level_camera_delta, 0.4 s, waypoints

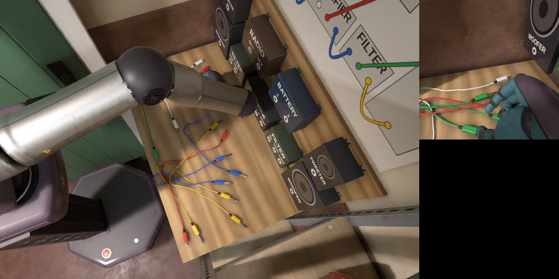R -12 818 447, -64 77 6, 9 1 100, 11, tips 15 28 124, 15 65 125, 6 43 74, -10 40 66, -22 39 60. Base. Camera 892, 4 95 30, 100 -4 0

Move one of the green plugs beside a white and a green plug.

R458555502500496500500t500500500i500500500m500500499r500500500l501500500
